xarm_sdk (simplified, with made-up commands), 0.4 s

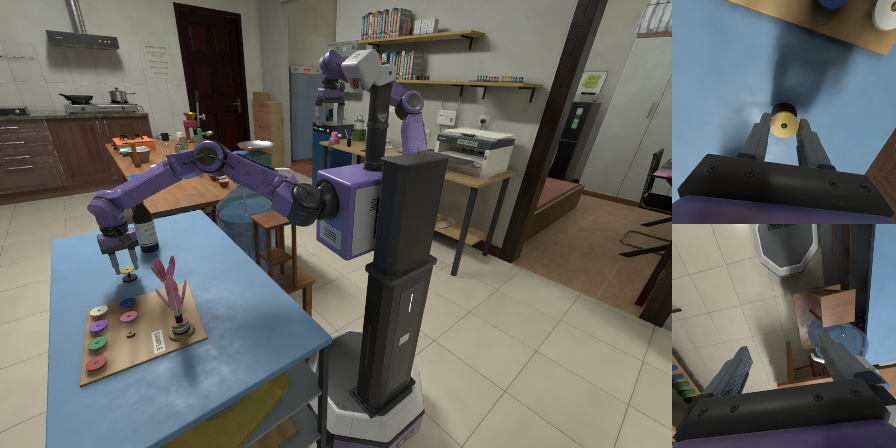R 414 -92 457, 0 0 -100, 0 100 0, 94. L 417 692 46, 0 0 -100, -2 100 0, 38. Base. Camera -617 675 604, 71 -56 -42, -61 -79 4
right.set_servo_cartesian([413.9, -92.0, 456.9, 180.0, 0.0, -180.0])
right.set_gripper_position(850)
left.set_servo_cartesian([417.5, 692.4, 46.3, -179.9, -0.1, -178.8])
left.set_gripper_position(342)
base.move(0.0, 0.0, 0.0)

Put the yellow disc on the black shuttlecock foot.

right.set_servo_cartesian([413.8, -92.2, 456.9, 180.0, 0.0, -180.0])
left.set_servo_cartesian([417.9, 692.5, 18.6, -180.0, 0.0, -178.8])
left.set_gripper_position(252)
base.move(-0.1, 0.0, 0.0)
